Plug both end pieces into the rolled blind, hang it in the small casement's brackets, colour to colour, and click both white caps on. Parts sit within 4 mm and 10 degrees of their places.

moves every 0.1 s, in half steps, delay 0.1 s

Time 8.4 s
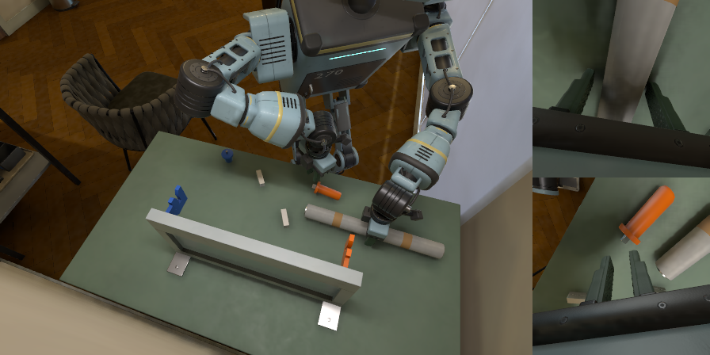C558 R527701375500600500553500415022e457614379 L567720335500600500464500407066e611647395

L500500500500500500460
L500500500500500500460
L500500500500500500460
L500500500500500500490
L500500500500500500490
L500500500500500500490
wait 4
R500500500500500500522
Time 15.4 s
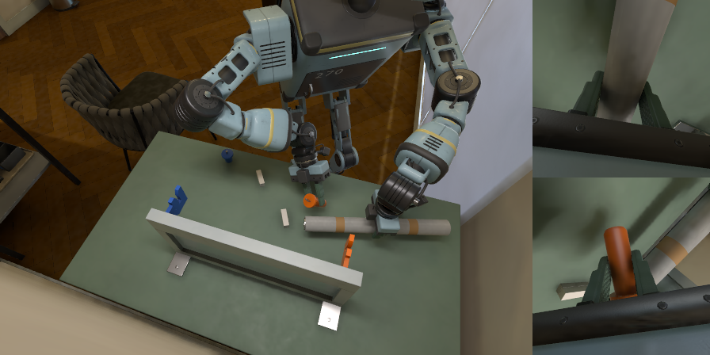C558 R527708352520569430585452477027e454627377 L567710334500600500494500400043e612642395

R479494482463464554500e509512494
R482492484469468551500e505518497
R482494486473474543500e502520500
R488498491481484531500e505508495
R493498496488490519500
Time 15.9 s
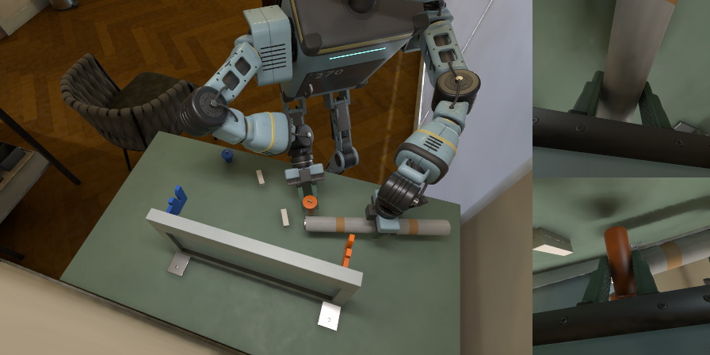C558 R522707347514554417599494512027e456630376 L567709334500600500494500400043e612641395

hold
hold
hold
hold
R500502500
R500508500
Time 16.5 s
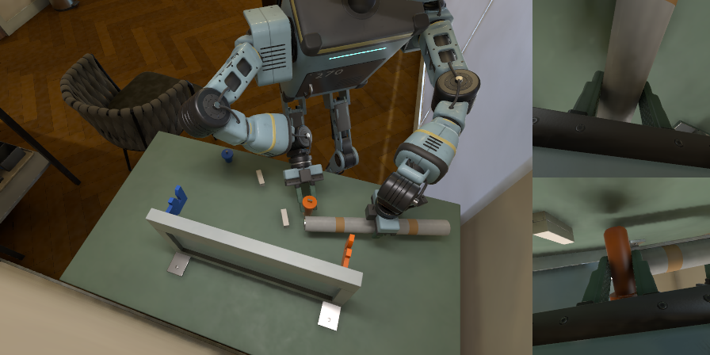C558 R521707347513552415599500515027e457630376 L567709334500600500494500400043e612641395

R500512500
R500512500
R500510500
R500510500
R500510500
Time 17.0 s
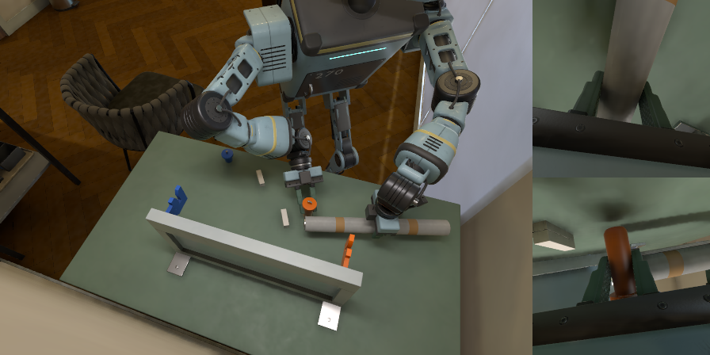C558 R521709347513552415599500515027e458632375 L567709334500600500494500400043e612641395

R500512502
R500512502
R500512500
R500510500
R500510500
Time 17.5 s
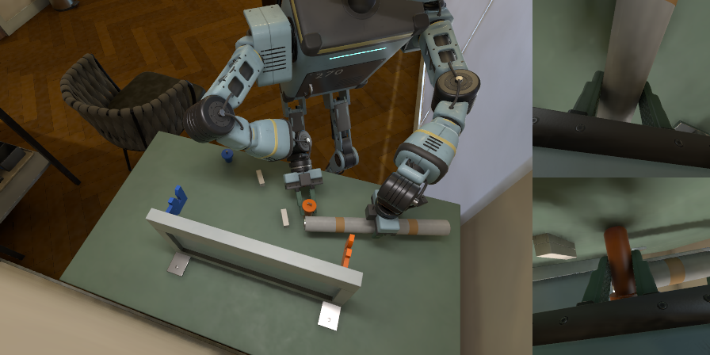C558 R521713347513552415599500515027e459634375 L567709334500600500494500400043e612641395

R500500500
hold
hold
hold
hold
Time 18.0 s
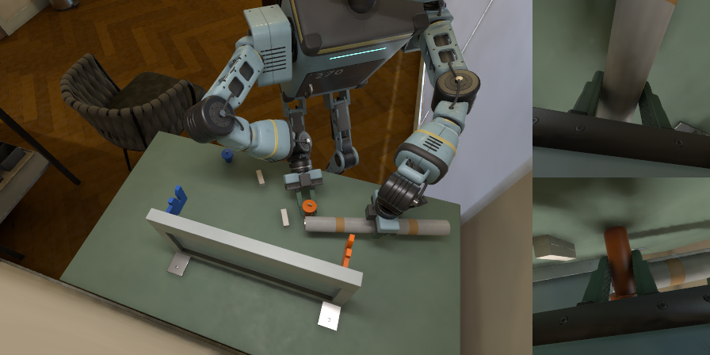C558 R521713347513552415599500515027e459634374 L567709334500600500494500400043e612641395

hold
R498500500500500500540
R498500500500500500540
R500500500500500500538
hold
hold
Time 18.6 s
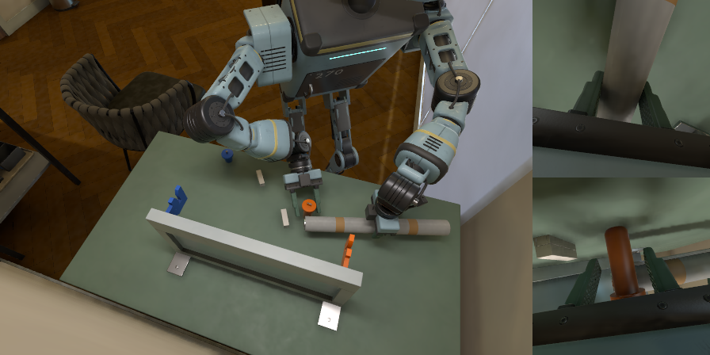C558 R521713347513552415599500515062e459634375 L567709334500600500494500400043e612641395

hold
R500494502 L503498497500498500500
R500484502 L514494489500490500500
R500466500e481480509 L522492487500484500500
R500442498e461476519 L520492491500486500500
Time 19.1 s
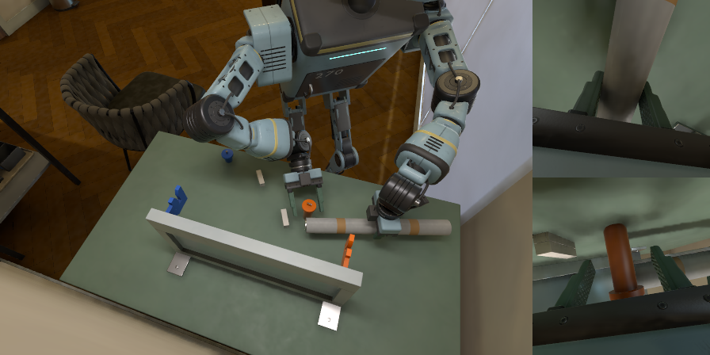C558 R521711347513552415599500515072e459633375 L569709333500600500497500400043e612641395

R501426498503504495500e458470524 L516494498500490500500
R502426491509508488500e463458525 Le508496498
R505438485518516479500e469460526
R505456476526526469500
R504472474532536462460
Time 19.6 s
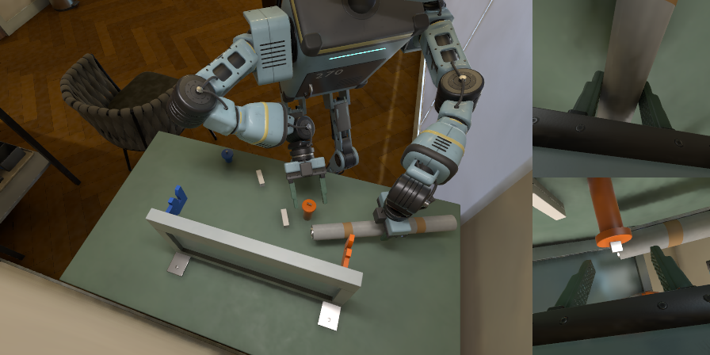C558 R522694345512557418599490508072e449624381 L572708332500600500505500400043e614641395

R505480476536540461460
R504484481538544462460
R502486483536548463473
R502490489535550467500e500496500
R501492494536550469500e505504497
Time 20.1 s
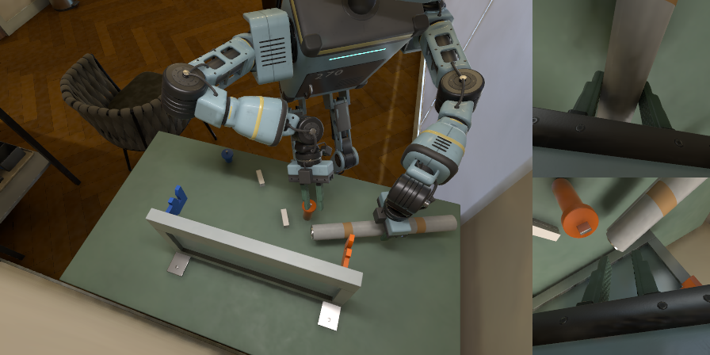C558 R523688340509577436584460464022e446620384 L572708332500600500505500400043e614641395

R501494498537552473500e507500494
R499496502535556475500
R498498509534556480500
R498498511533558482500
R497500515534560486500e512504491
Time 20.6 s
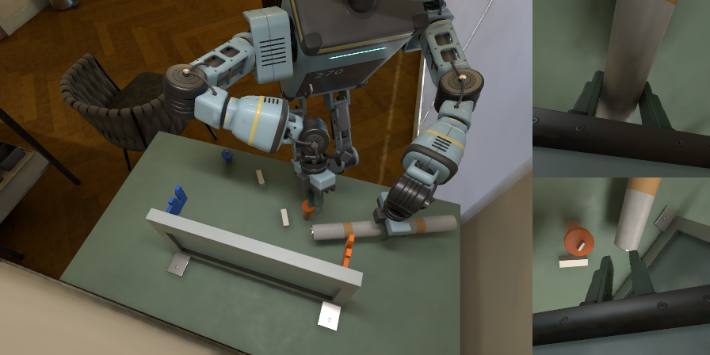C558 R523687340505592461544463418022e448619383 L572708332500600500505500400043e614641395

R496504519532560488500e510508491
R493506524531560493500e509502494
R494506528530560495500e511502493
R494506528526554498500e511504493
R495506522521540501500
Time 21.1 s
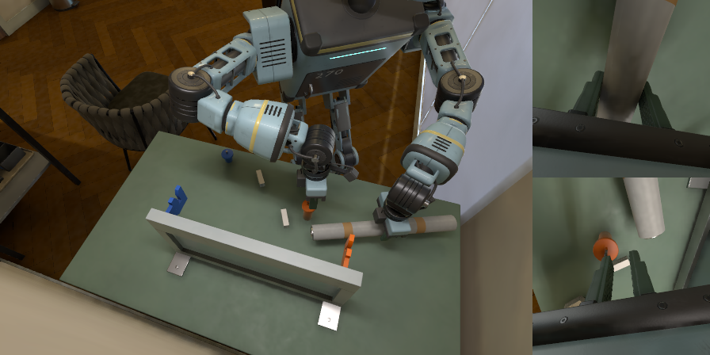C558 R522688345501599489488489401022e451620381 L572708332500600500505500400043e614641395

R495506515515526501500
R498504509506514501500
hold
hold
hold
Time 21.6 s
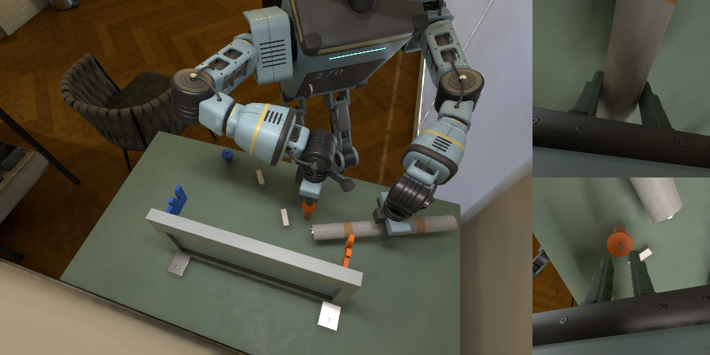C558 R521689349500600500466500406022e452620380 L572708332500600500505500400043e614641395

R502506500500500500500
R502514501500502500500
R502528501500504500500
R502538501500504500500
R500542502500504500500
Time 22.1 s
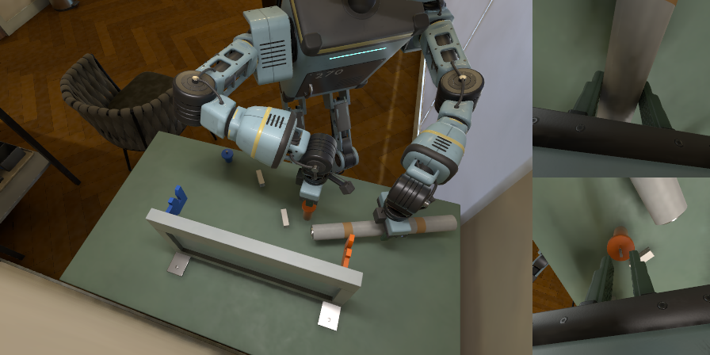C558 R522694349500600500464500407022e453622379 L572708332500600500505500400043e614641395

R500540502
R500530502
R500520500
R500510500
hold
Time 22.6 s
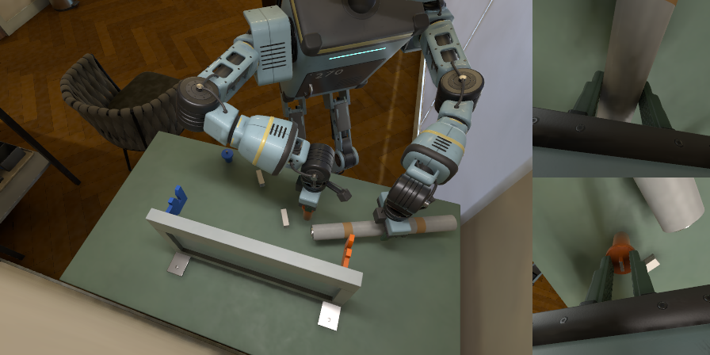C558 R522701349500600500463500407022e454625378 L572708332500600500505500400043e614641395

R500502500500500500478
hold
hold
hold
hold
hold
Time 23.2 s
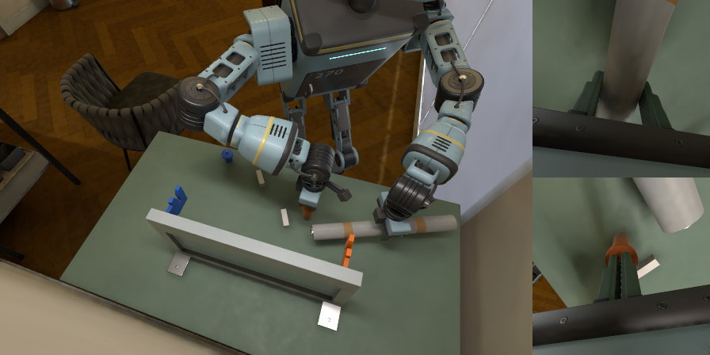C558 R522701349500600500463500407003e454625378 L572708332500600500505500400043e614641395

R498490500e496506501
R500476500e495498503
R500452502499500496500
R499434506497500488500
R498418511490500474500
R498410519484502461500 L500494500501502504500
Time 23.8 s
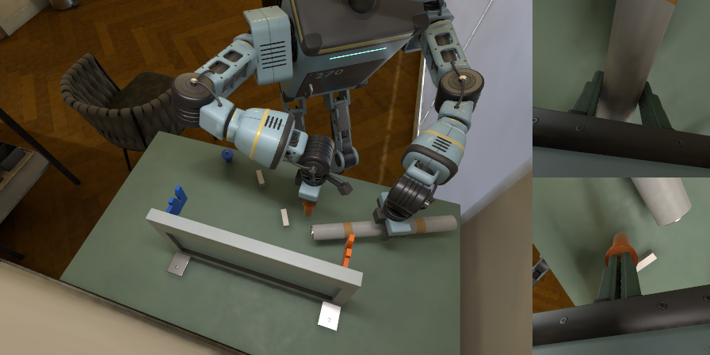C558 R522690350506600498463500407003e447621383 L572708332500600500505500400043e614641395

R496398528479502447500 L502482501505510511500
R498388533475502438500e394524599 L509468504507520521500
R499384537475502436500e400542606 L515448511510530535500
R497384538475500436500 L519432520513538544500
R496390536477500438500 L521420528510538549500
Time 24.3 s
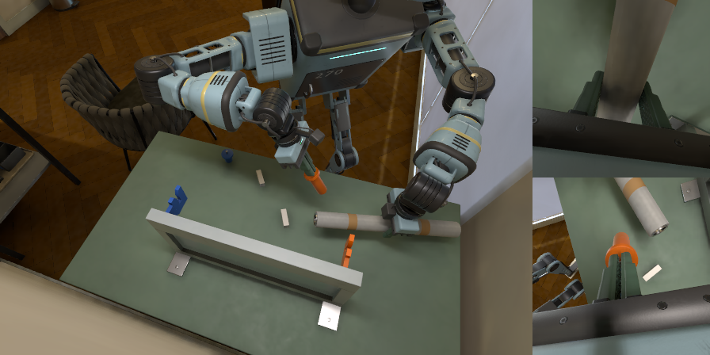C558 R520664357549584479461499408003e425625403 L573702333485599506490505401043e621640395

R498400533478500443500 L520420532507534546500
R498426525484500459500 L517438527504526534500
R497456515492500475500 L511460520503516522500
R499480506497500488500 L504482509503506512500
L500494502501502504500
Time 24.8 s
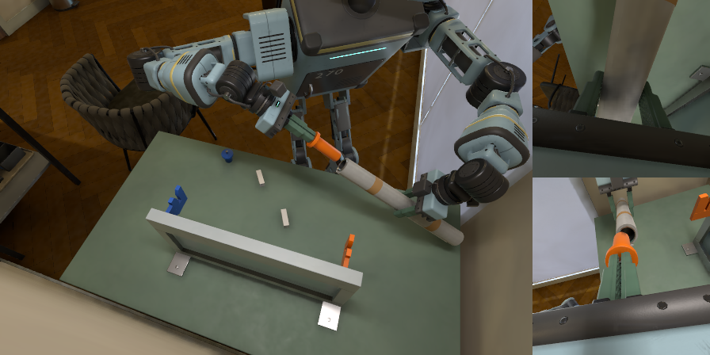C558 R519642365579552467461500408003e413634423 L578685340455587519461501408043e638639398

R500500500
hold
hold
R503502495
R508504490
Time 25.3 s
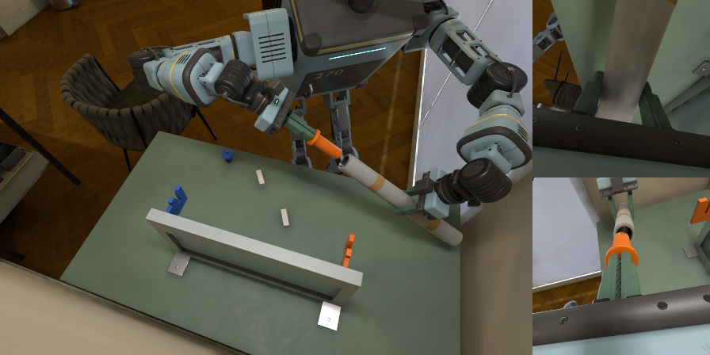C558 R519641365580550467461500408003e413634423 L578684340454587520461500408043e638640398

R511508487
R516510488
R519510491
R520512491
R532520486
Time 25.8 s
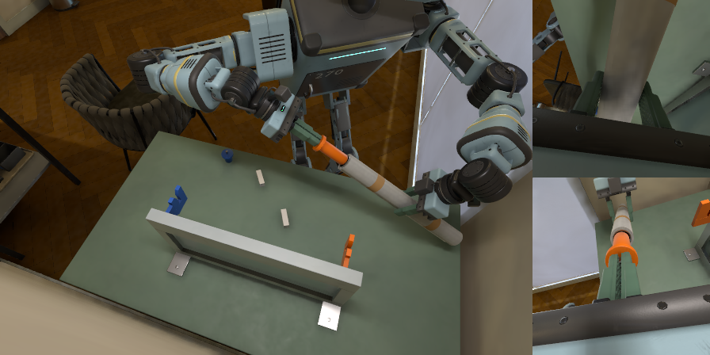C558 R524644362580551467461500408003e415632419 L578684340454587520461500408043e638640398

R545530481
R553534479
R551532480
R538524485
R524516490e516500474 L500498502
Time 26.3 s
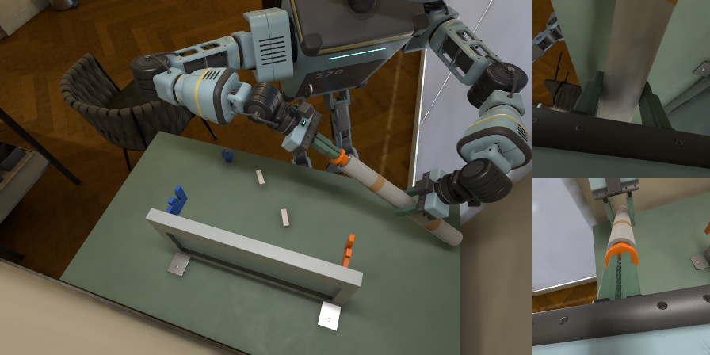C558 R535651357580551467461501408003e421629408 L578684340454587520461500408043e638640398

R515510494
R508506498
R504502499 L498498500
hold
hold
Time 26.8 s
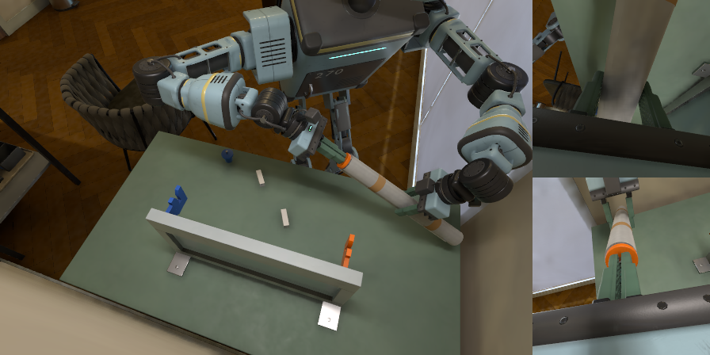C558 R538653356580550466461500408003e424628404 L579684340454587520461500408043e638640398

R502502500500500500519
hold
hold
hold
R500500502
R493494504
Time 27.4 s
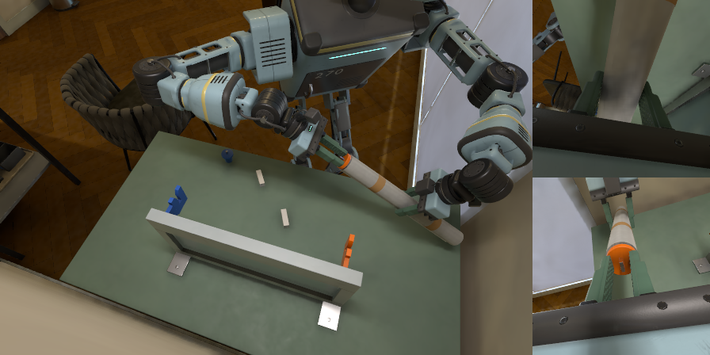C558 R538653356580550466461500408022e424628404 L579684340454587520461501408043e638640398

R481488509500500502500
R466482514 L499494502498502500500
R460482522501500504500 L497490507496508499500
R472502521501498514500 L493482514489518498500
R492528520503496522503 L491474521483528498500
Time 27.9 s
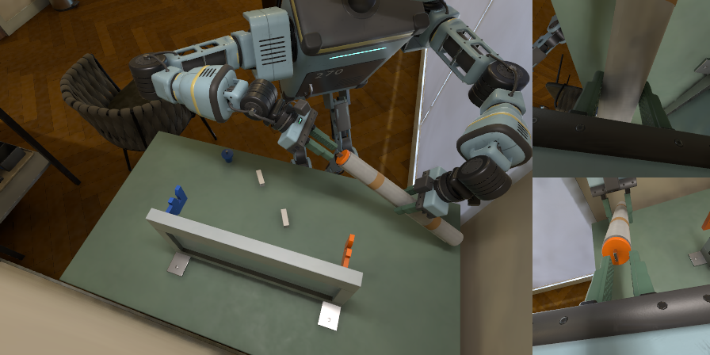C558 R531650360577554467461499408022e419629411 L577682342457588519455497411043e639638398

R505550521505494530500 L490468527478536495500e518470508
R509562522506494535500 L491462531476542493500e516464507
R508566525507492537500 L489460531476546493500e512466507
R504564526508492535500 L491460531478548493500
R499564529508492535500 L493462530479548491500
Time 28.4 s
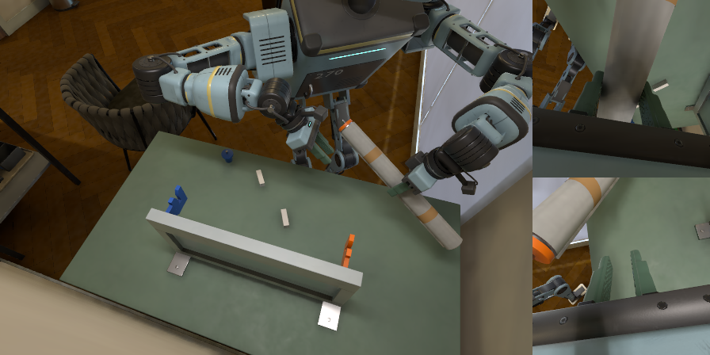C558 R532666366559577475468494405025e426625401 L575673350470594513423484438043e642630400

R495564530509492537500 L495464532481548490500
R493562532511492537500e545490454 L497464531483548490500
R491562533510492535500 L499464529483548490500
R488562536510490535500 L501466529485548489500
R484560537511490537500 L501468531487550489500
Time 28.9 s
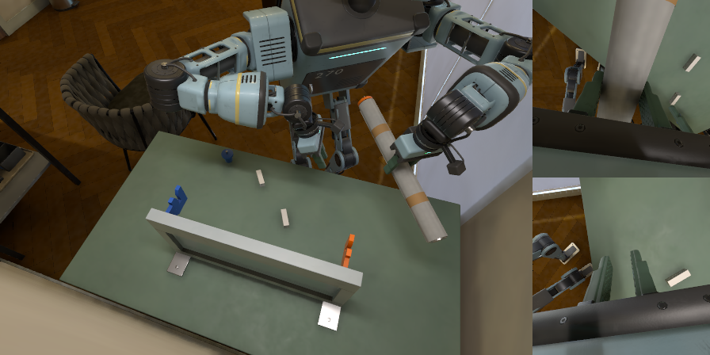C558 R531682373535593485477493403025e435622392 L574665357483598507404485477043e642624401

R481558540512490534500 L503466530489550488500
R479556540512490534500 L505468528490548486500e495472505
R476550537511492530500 L506472523493542487500e493468506
R478540530510494524500 L505478521495536489500
R487526522506494517500 L505486513498524492500
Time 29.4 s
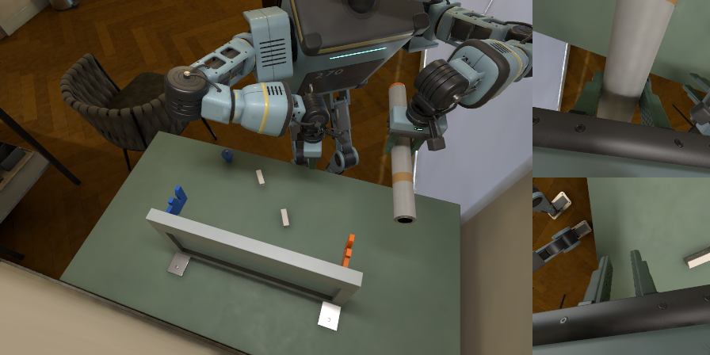C558 R526697383506600497486498401025e448621382 L575657364497600501402497522043e642617402

R495514512504496509500 L502490508499512496500
R497506505
hold
hold
hold
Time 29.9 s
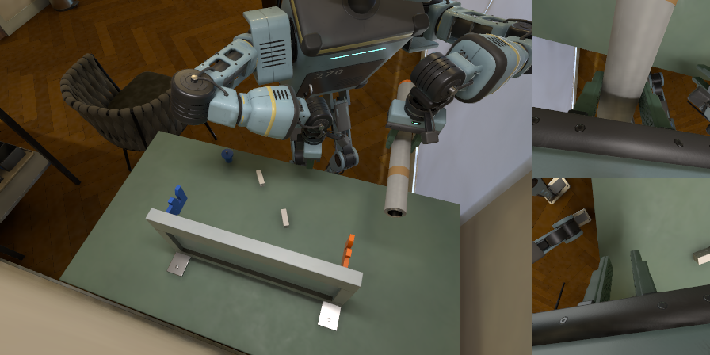C558 R524699386500600500489500401025e451621380 L575656366500600500405500530043e642615403

L500498500500500498500 B500500499
B501497489
B503493472
B504489456
B505487451
B504489458
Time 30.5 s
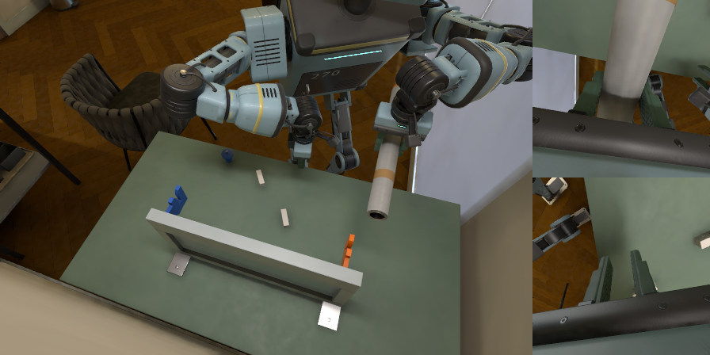C558 R515699386500600500481500402025e442621386 L565656363500600500407500537043e633615395

L502498501 B503494475
hold
B500500499
B500500498
B500499495
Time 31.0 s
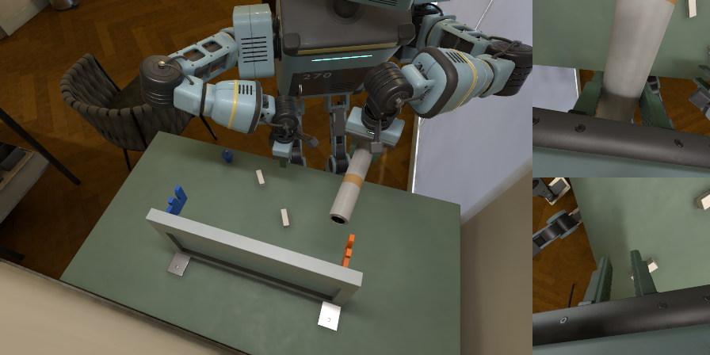C558 R505699388500600500473500404025e431621394 L552656360500600500411500545043e622615386

B500498493
B501497492
B501497490
B501497489
B501497488
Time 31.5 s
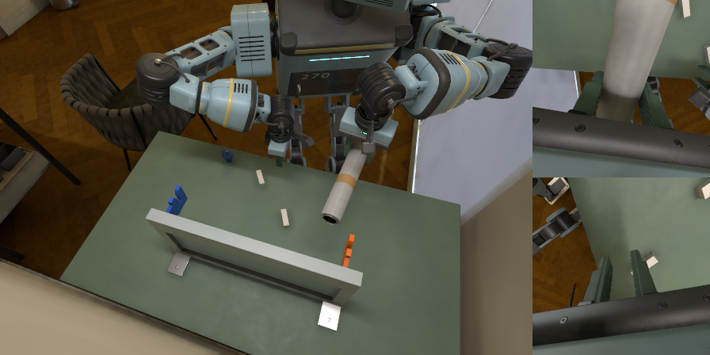C558 R501699388500600500471500404025e428621396 L547656360500600500412500547043e619615384

B502497487
B502497485
B502496484
B501496483
B501496483
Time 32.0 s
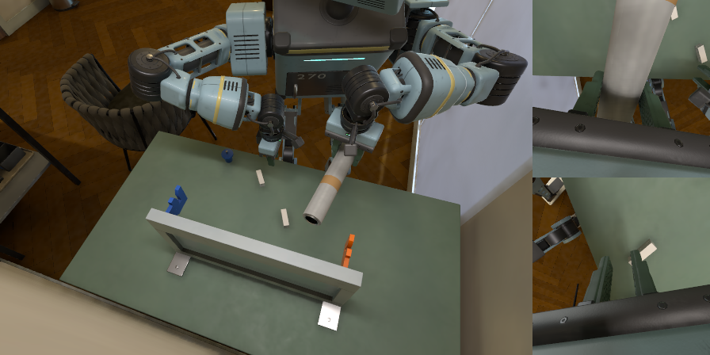C558 R495699390500600500466500406025e422621402 L539656358500600500414500552043e612615379

B502496483
B502495483
B502495482
B502495482
B502496483
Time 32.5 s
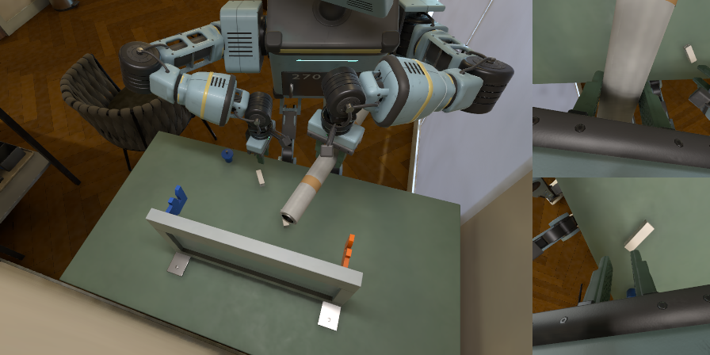C558 R486699392500600500459500409025e414621410 L528656358500600500418500558043e601615373

B501496483
B501496484
B502496484
B502496485
B501497486
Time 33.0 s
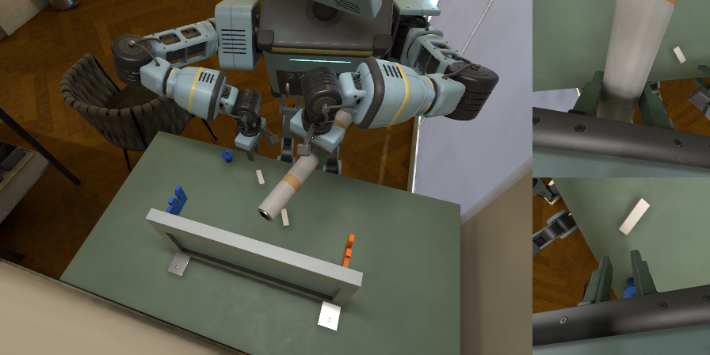C558 R479699395500600500454500411025e409621416 L519656359500600500422501562043e594615369

B501497488
B501497489
B501498490
B501498492
B501498494
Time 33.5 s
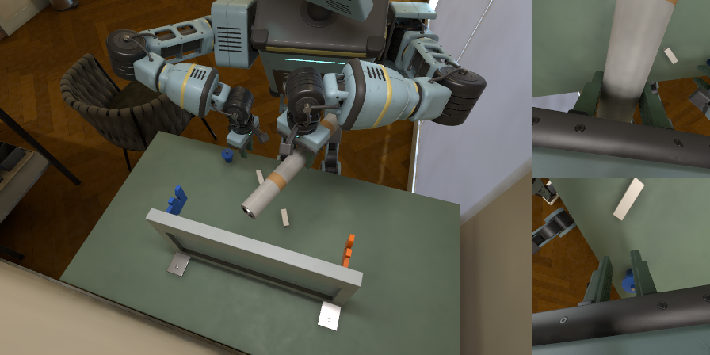C558 R474699397500600500450500413025e404621422 L512656359500600500425501566043e588615366

B501499495
B500499496
hold
hold
B500500499
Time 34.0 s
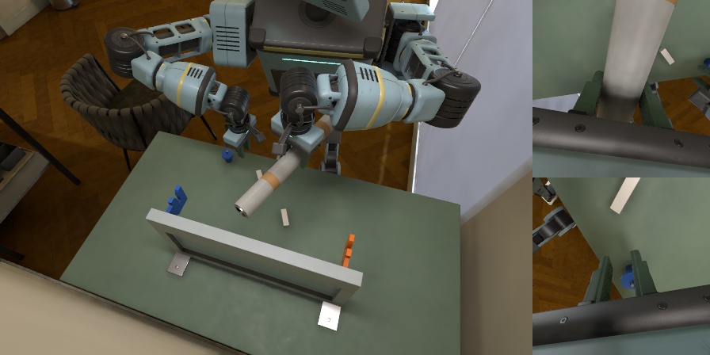C558 R472699398500600500449500414025e403621424 L510656359500600500426501567043e585615365

hold
B501500498
B501499497
B501499496
B500499495
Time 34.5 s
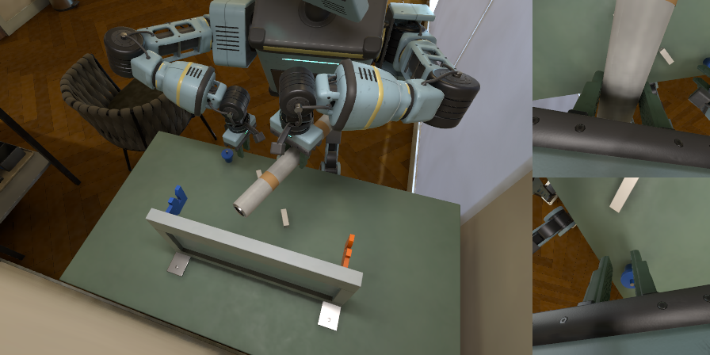C558 R471699399500600500448500415025e402621425 L509656359500600500426500567043e584615365

B500499495
B500498494
B501498494
B501498493
B501498493
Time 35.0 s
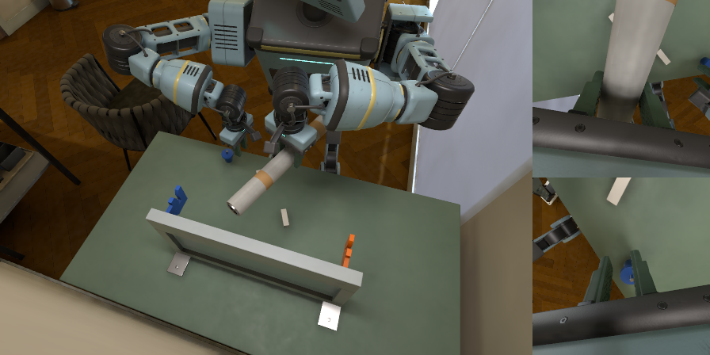C558 R468699400500600500446500416025e400621428 L505656360500600500428501569043e580615364

B501498492
B501498492
B501498491
B501498491
B501498491
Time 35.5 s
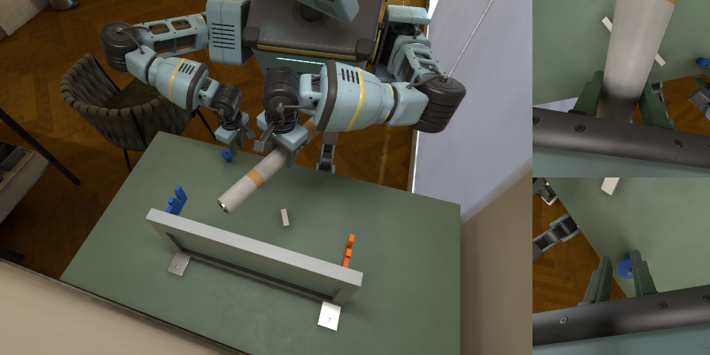C558 R465699402500600500443500417025e397621432 L500656360500600500430500571043e576615362

B501498491
B501498491
B501498491
B500498492
B500498492
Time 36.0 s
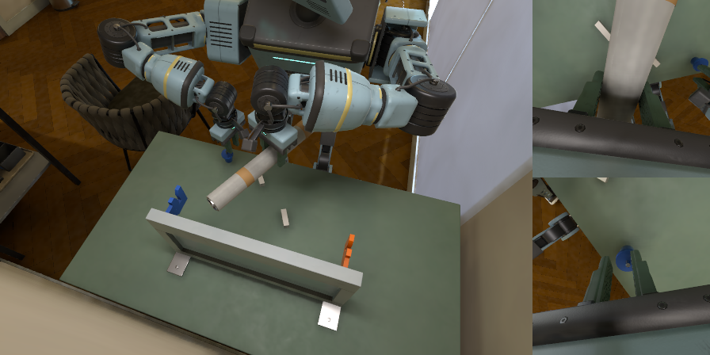C558 R462699404500600500441500419025e395621435 L496656361500600500432501573043e572615361

B501498492
B501498492
B501498492
B501498492
B501498493
